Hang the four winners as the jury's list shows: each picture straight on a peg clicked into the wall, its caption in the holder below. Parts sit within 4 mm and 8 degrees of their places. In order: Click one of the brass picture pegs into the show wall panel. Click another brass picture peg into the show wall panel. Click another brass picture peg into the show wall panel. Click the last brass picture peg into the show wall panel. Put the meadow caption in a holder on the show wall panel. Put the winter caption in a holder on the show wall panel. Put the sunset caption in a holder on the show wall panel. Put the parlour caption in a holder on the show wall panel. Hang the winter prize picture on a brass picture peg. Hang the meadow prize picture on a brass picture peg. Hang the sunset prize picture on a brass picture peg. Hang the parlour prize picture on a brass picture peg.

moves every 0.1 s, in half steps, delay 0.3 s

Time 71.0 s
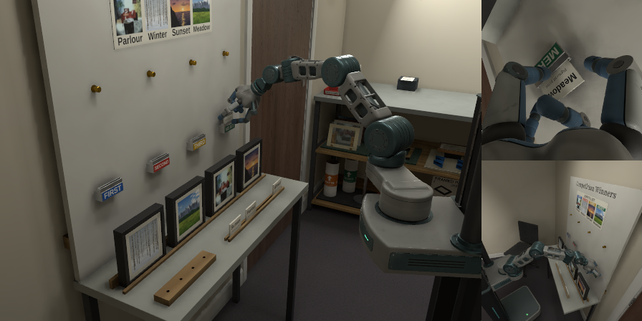C523 R492629683436568536441427533000t500463658i560500658m500476598r440500658e583571609

R545460472
R571468457
R581498446
R586522442
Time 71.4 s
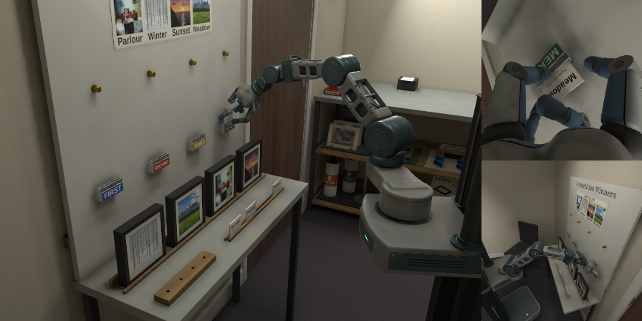C523 R493627682436568536441427533000t500463658i560500658m500476598r440500658e584569608

R585532440499498498500
R582542441
R577554446
R570568450e545496483
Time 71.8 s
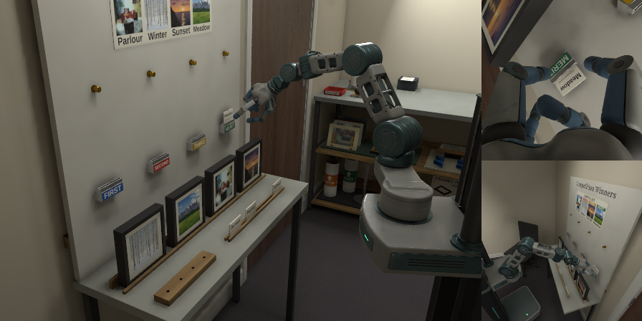C523 R509625672436567536441426533000t500463658i560500658m500476598r440500658e598559599

R564580455
R555588461
R546592465
R543596469
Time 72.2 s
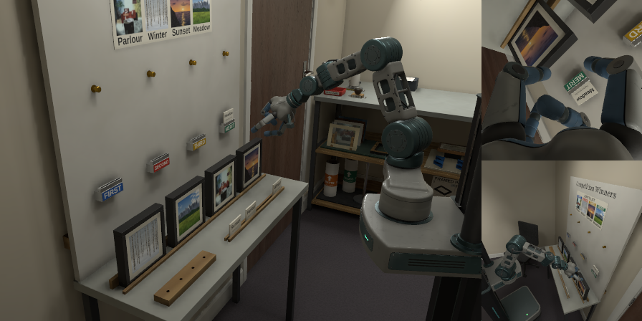C523 R525636660436568536441426532000t500463658i560500658m500476598r440500658e610555593

R542598471
R534600477
R522600484
R510586493
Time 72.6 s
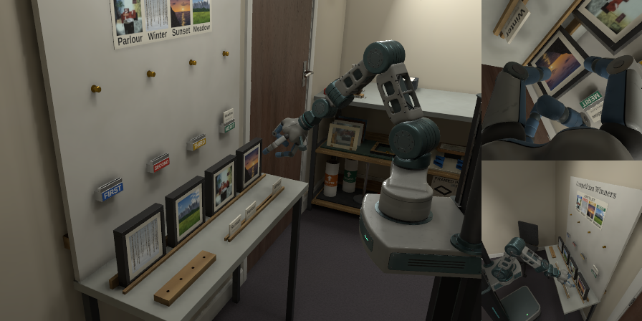C523 R536655653436568536440427532000t500463658i560500658m500476598r440500658e611558595

R504564498
R502534499
R499512498
hold
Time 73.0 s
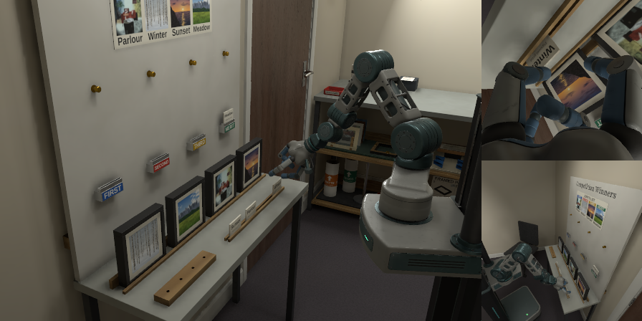C523 R541677650436568536440427533000t500463658i560500658m500476598r440500658e605569606

hold
hold
R500520500e500522504
R501540502e494538516
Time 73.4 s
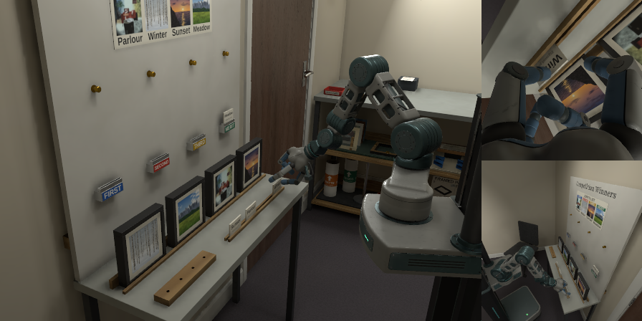C523 R541680649436568536440427533000t500463658i560500658m500476598r440500658e605570607

R501548502e486540523
R498542501
R499530498
R502518499
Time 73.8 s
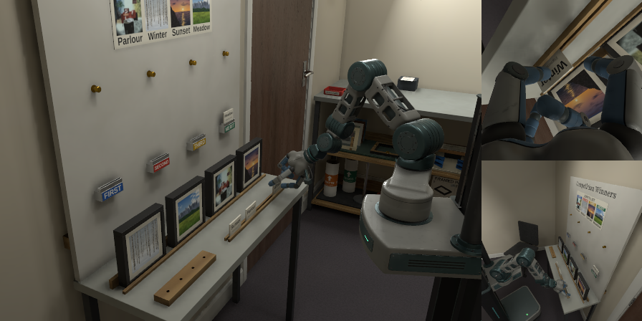C523 R541685650436568535440427533000t500463658i560500658m500476598r440500658e604574608

R500508500
hold
hold
hold
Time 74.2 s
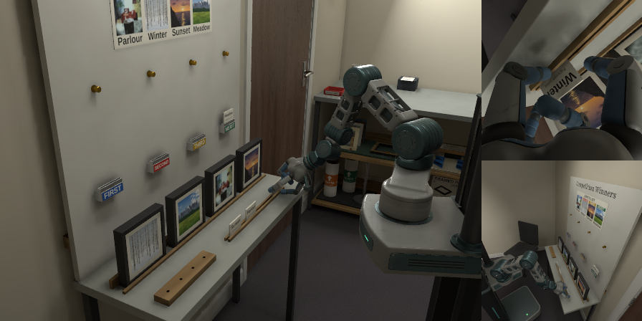C523 R541691650436568536440427533000t500463658i560500658m500476598r440500658e602579612

Ri483500500r517500500
hold
Ri484500500r517500500
Ri490500500r510500500
Ri488500499r512500499
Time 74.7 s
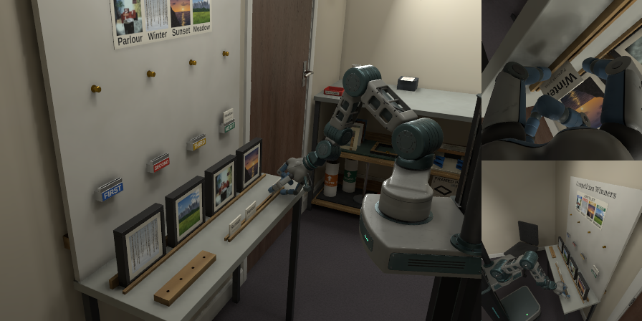C523 R541691650436568536440427533000t500463658i549500658m500476598r451500658e602579612

Ri485500498r514500498
hold
Rr514500497
hold
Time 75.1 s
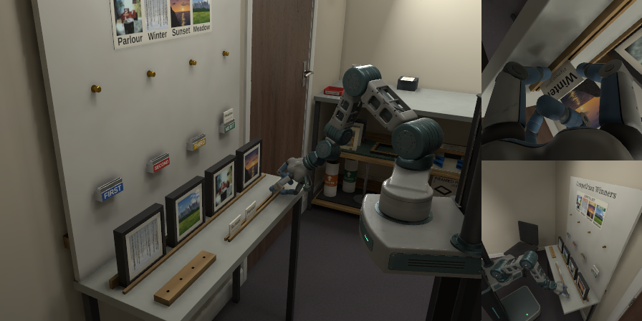C523 R541691650436568536440427533000t500463658i545500659m500476598r455500659e602579612

hold
R500482500
R500458500
R500434500
R496416500
R490404496
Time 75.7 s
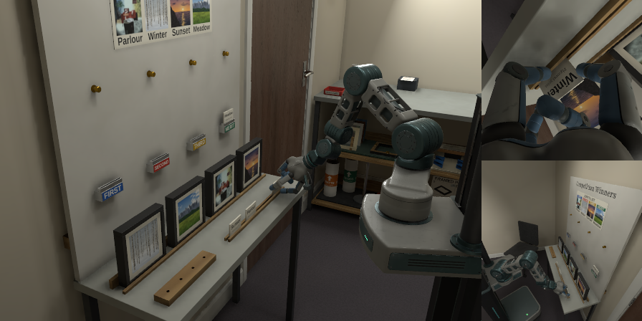C523 R541688650436568536440427533000t500463658i545500659m500476598r455500659e602578611

R482398488
R462406473
R442420455
R430432443
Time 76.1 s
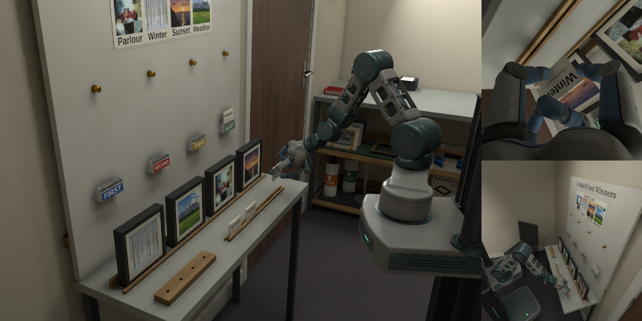C523 R540670649436568536440427533000t500463658i545500659m500476598r455500659e607566603

R428436439
R428438439
R427438440
R427438440
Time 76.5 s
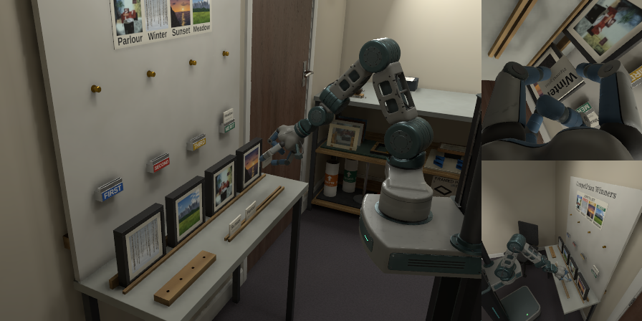C523 R528654639436568535440427533000t500463658i545500659m500476598r455500659e607555590

R427438440e494492466
R427440440
R427442440
R420448441
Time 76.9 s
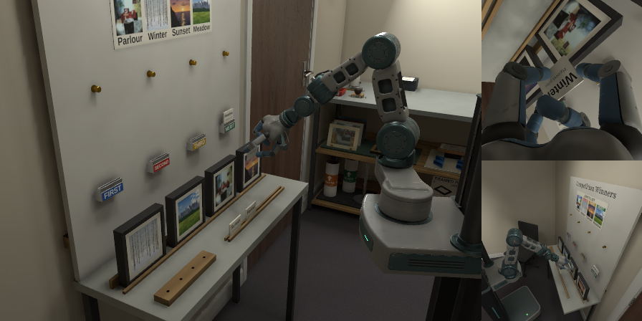C523 R513641627436568535440427533000t500463658i545500659m500476598r455500659e604550579

R414454441
R411460444
R407468446
R404476448
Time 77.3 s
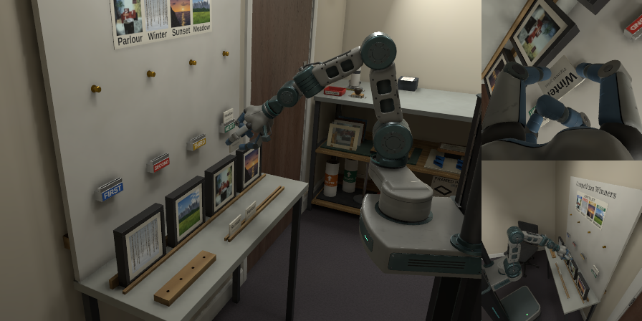C523 R495628612436568535440427533000t500463658i545500659m500476598r455500659e597549573

R403480446
R402480448
R402480448
R404480448
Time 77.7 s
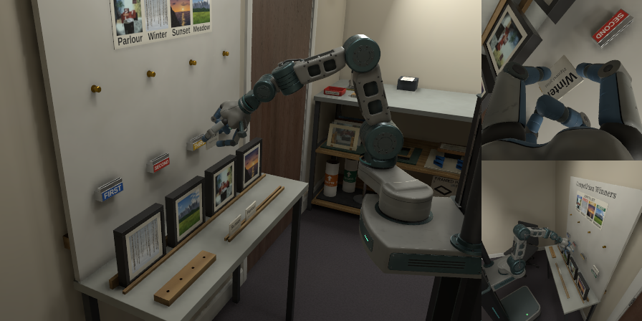C523 R477623603436569535440427533000t500463658i545500659m500476598r455500659e586551570

R404480448
R407480450
R411486455
R432504473
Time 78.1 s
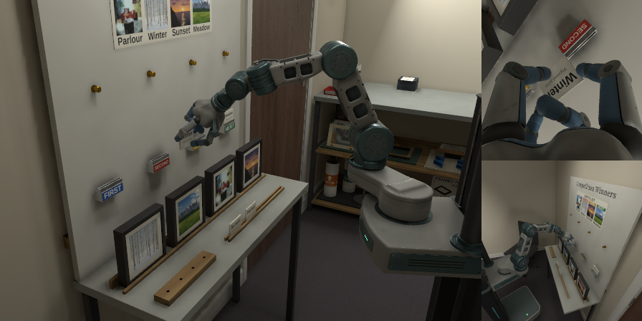C523 R457619592436569535440427533000t500463658i545500659m500476598r455500659e569554564

R452524490
R475536502
R489536505
R498524501
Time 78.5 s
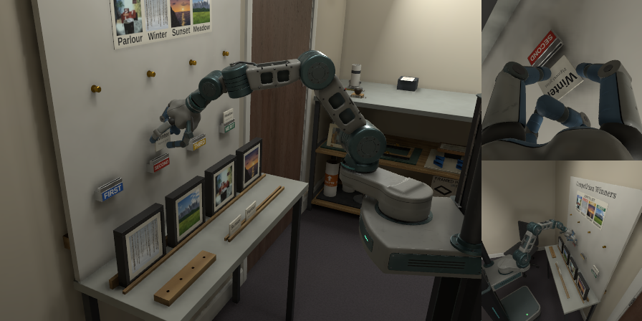C523 R440618584437569535440427533000t500463658i545500659m500476598r455500659e552560558

hold
hold
hold
hold
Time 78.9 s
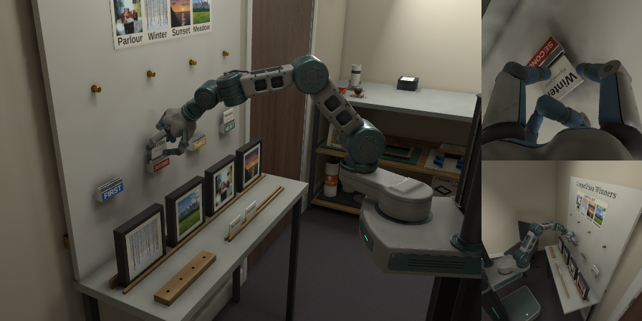C523 R438624584436568536440427533000t500463658i545500659m500476598r455500659e548563557

R501502502
R499504503498498501500
R499506503
R501508502e502506506
R500508500e502508504
R500506500
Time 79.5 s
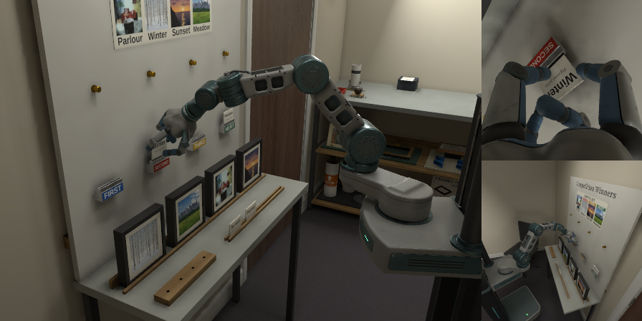C523 R438624584436568535440427533000t500463658i545500659m500476598r455500659e549563558

R500506500
R500508500
R500510500
R500512500
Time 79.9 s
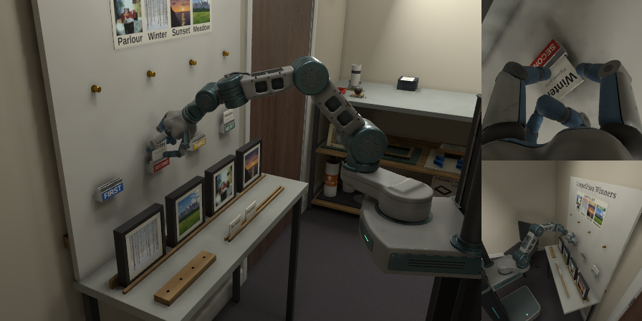C523 R438626585435568534440427533000t500463658i545500659m500476598r455500659e549564559

hold
R502504499
hold
hold
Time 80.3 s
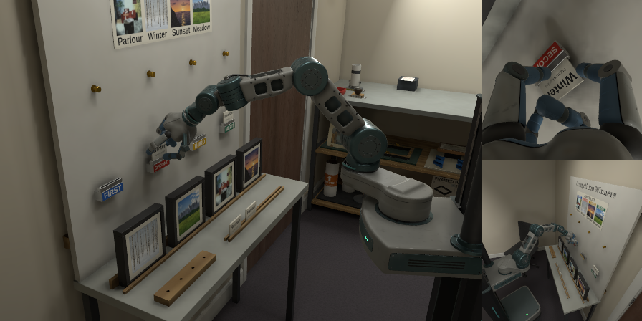C523 R438628585435568534440427533000t500463658i545500659m500476598r455500659e548565559

hold
Ri518500500r482500500
Ri521500500r479500500
Ri522500500r478500500
Ri510500499r490500499
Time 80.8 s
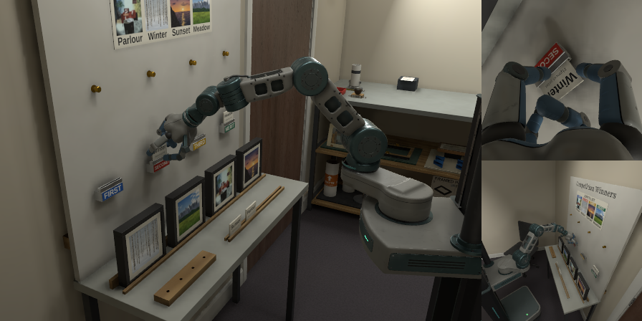C523 R438628585435568534440427533000t500463658i545500659m500476598r455500659e548565559

Ri499500498r501500499
Ri495500498r505500499
Ri495500499r505500499
hold
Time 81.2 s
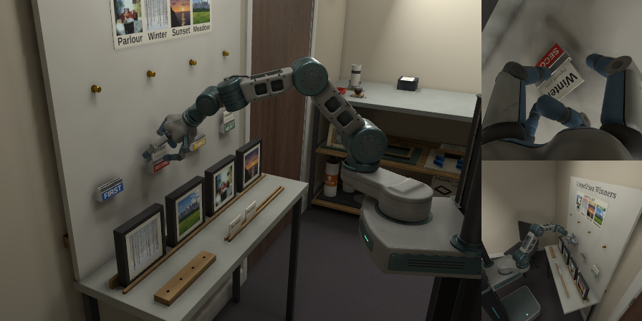C523 R438628585435568534440427533000t500463658i566500659m500476598r434500659e548565559

hold
R521476489
R547458478
R579470475
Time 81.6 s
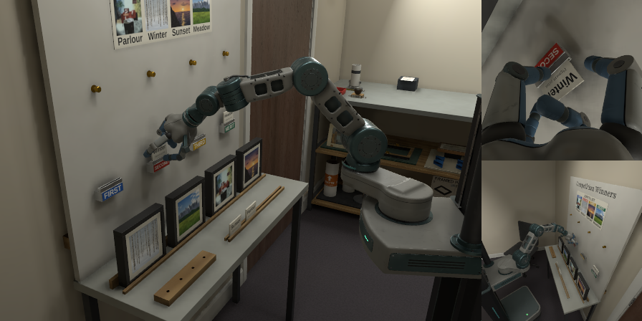C523 R438628585435568534440427533000t500463658i560500658m500476598r439500658e548565559

R598500480
R606522483
R608530484
R605542486
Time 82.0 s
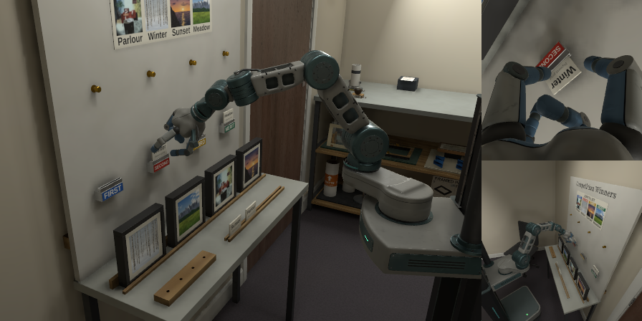C523 R447623581435568534440427532000t500463658i560500658m500476598r440500658e557559558

R599554488501502497500
R591568489
R582578489
R572588491e506510493
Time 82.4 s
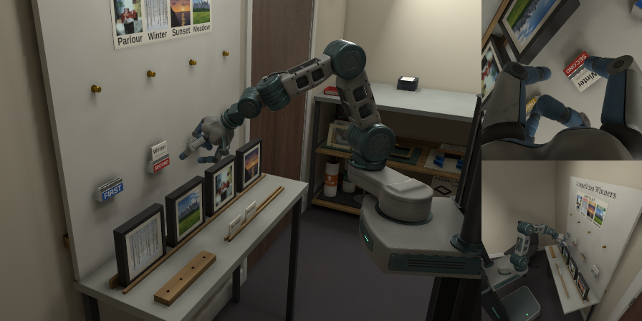C523 R472630577435568535441426532000t500463658i560500658m500476598r440500658e577552560

R564594492e491520484
R559596495
R556598494
R543602495
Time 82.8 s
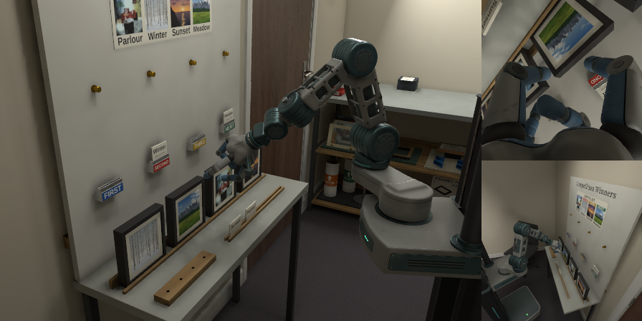C523 R487644575436568535440427532000t500463658i560500658m500476598r440500658e579552559

R531602496
R514588498500500500500
R506566498
R500536500
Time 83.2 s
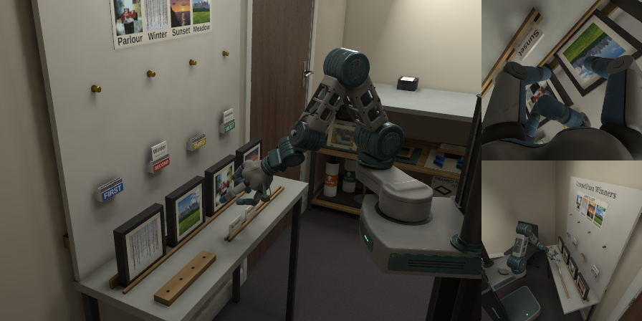C523 R498665574436568535440427533000t500463658i560500658m500476598r440500658e571559553

hold
R500500500
hold
hold
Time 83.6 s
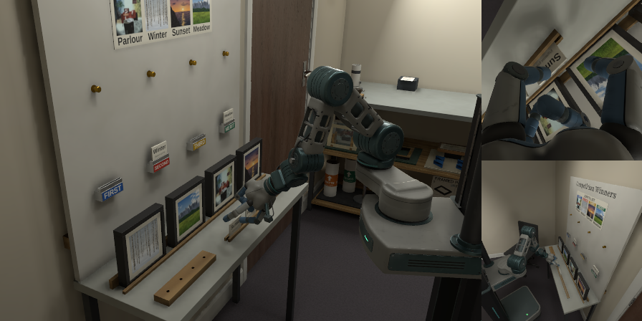C523 R500680574436568535440427533000t500463658i560500658m500476598r440500658e561569547

R500522500e494518496
R500542500
R500548500
R500544500
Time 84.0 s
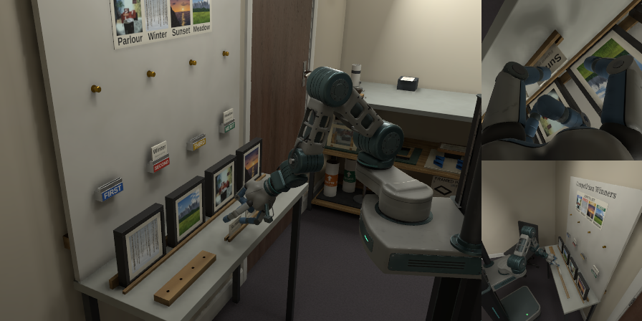C523 R500681574436568535440427533000t500463658i560500658m500476598r440500658e561571547

R500530500
R501518502
R500508500
hold
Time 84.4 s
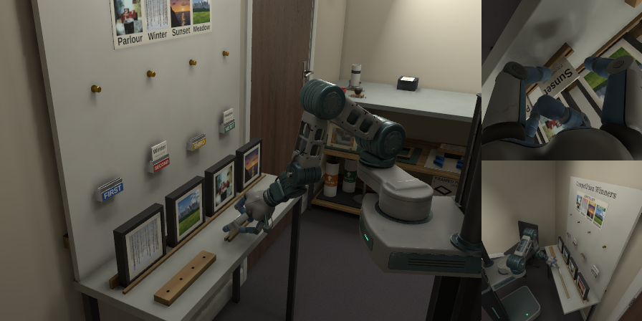C523 R500690574436568535440427533000t500463658i560500658m500476598r440500658e557577545

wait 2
Ri483500500r518500500
hold
Ri483500500r517500500
Ri490500499r510500499
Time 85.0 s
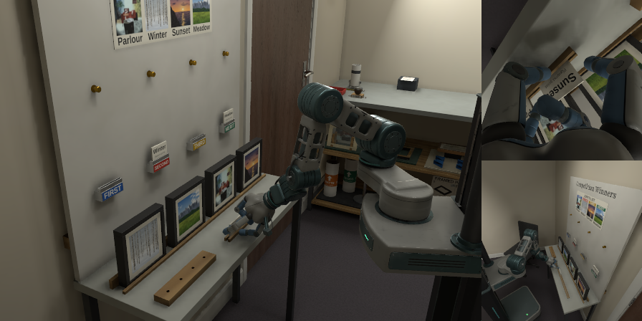C523 R500691574436568535440427533000t500463658i560500658m500476598r440500658e555580544

Ri488500499r511500499
Ri485500498r514500498
hold
hold
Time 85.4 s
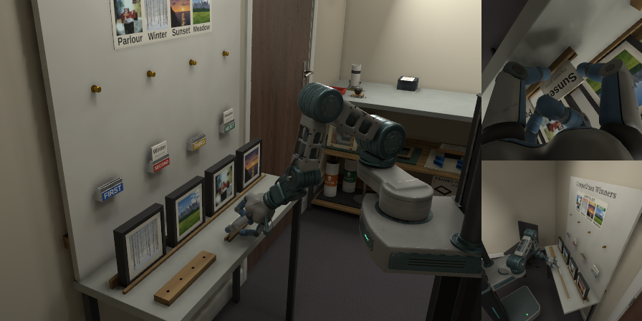C523 R500691574436568535440427533000t500463658i546500658m500476598r455500658e555580544

hold
R500480500
R500458500
R498432501
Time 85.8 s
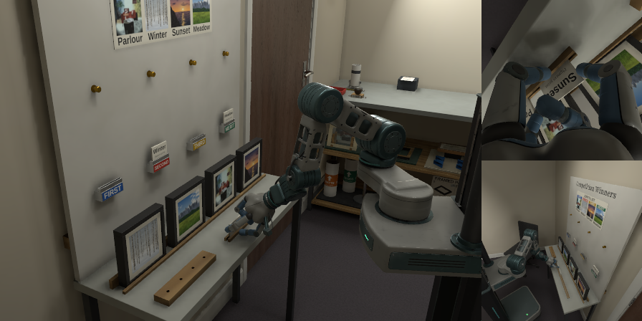C523 R500691574436568535440427533000t500463658i545500659m500476598r455500659e556580544

R496416502
R494400507
R491394515
R487394531
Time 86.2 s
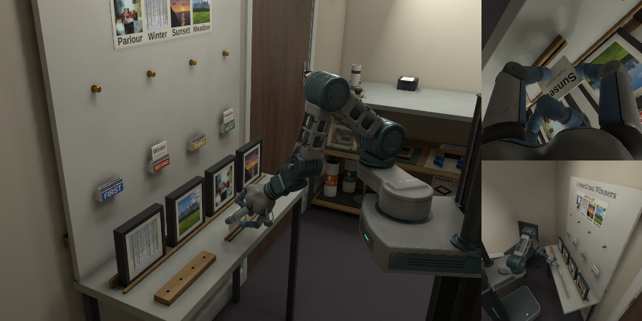C523 R499678574436568535440427533000t500463658i545500659m500476598r455500659e562568548

R481400547e580452559
R479404557
R478406561
R475408563
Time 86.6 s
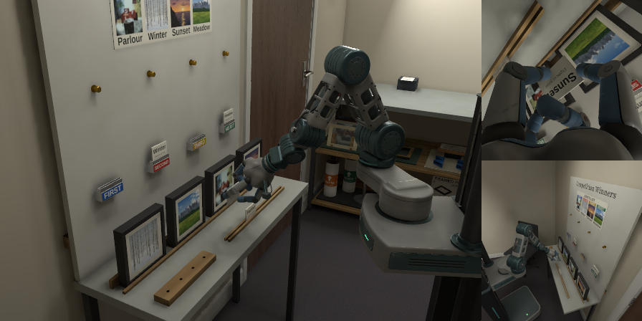C523 R497657580436568535440427533000t500463658i545500659m500476598r455500659e578554559

R472412566
R467416571
R462424575
R454438581
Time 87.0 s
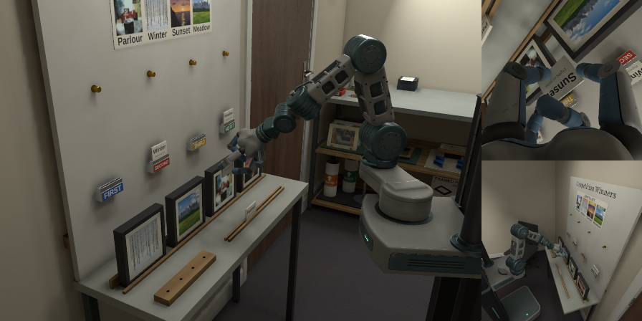C523 R492640591436568535440427533000t500463658i545500659m500476598r455500659e588550566

R447450586
R442460588
R440464589
R442468588
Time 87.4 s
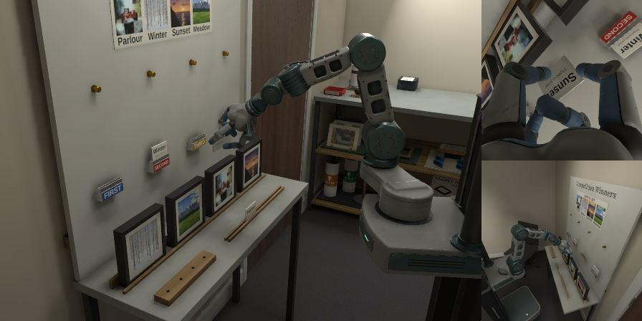C523 R483624610436568535440427533000t500463658i545500659m500476598r455500659e588550572

R446474582
R454496561
R464520539
R479536518
